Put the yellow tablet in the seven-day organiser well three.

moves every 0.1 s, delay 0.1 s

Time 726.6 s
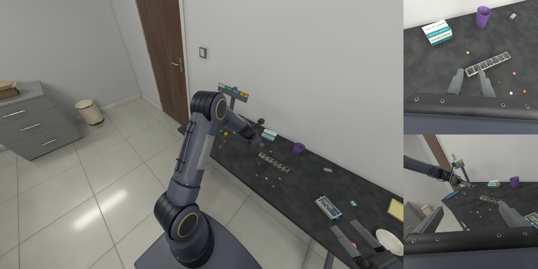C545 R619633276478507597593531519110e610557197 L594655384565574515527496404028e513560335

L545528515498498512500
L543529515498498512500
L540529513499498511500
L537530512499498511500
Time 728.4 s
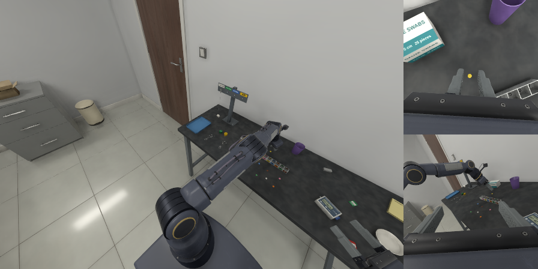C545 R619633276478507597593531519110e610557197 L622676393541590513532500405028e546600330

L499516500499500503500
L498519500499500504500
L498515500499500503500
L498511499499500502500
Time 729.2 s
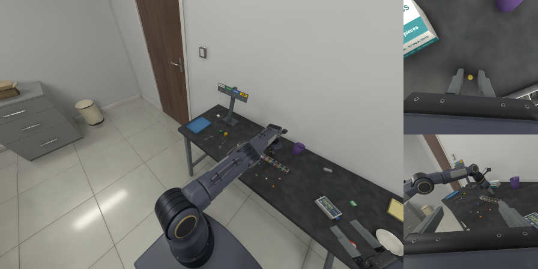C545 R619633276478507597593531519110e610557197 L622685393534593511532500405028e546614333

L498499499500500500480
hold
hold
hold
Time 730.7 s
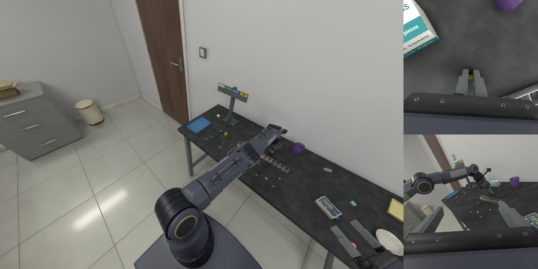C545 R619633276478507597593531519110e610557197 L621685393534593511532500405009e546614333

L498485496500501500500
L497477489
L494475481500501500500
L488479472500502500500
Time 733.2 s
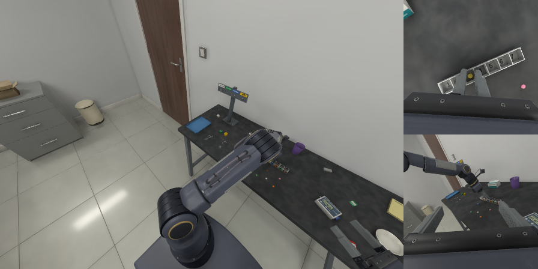C545 R619633276478507597593531519110e610557197 L612680375533594509527500404024e548583319

hold
L498495500500500499540
L498488500500500499540
L496478499500501500540
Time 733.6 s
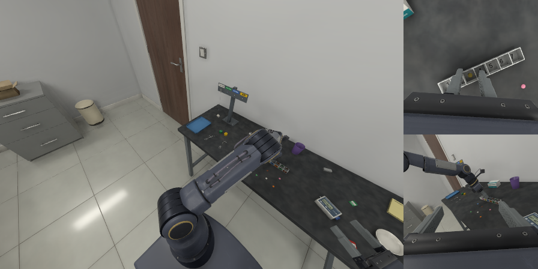C545 R619633276478507597593531519110e610557197 L612679375533594509527500404045e547582319

L492469498500501500540
L487464497500500500540
L482465495500500500540
L480471495500500500540
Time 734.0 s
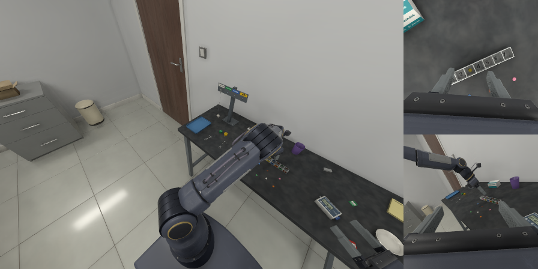C545 R619633276478507597593531519110e610557197 L608666374533594509527500404077e542571316

L483481495
L488489497
hold
hold
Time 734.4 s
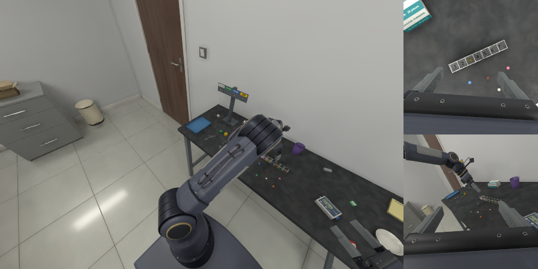C545 R619633276478507597593531519110e610557197 L602659372534594509527500404110e539565314

hold
hold
hold
hold
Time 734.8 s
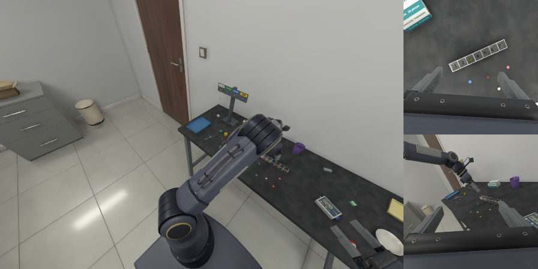C545 R619633276478507597593531519110e610557197 L602659372533594509527500404110e539565314

hold
hold
hold
hold
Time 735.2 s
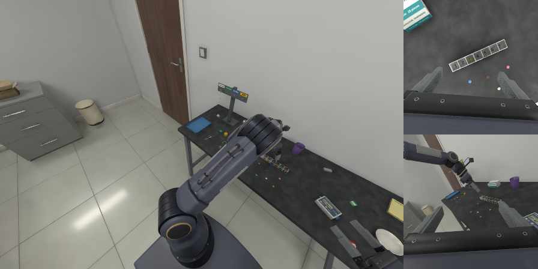C545 R619633276478507597593531519110e610557197 L602659372533594509527500404110e539565314

done
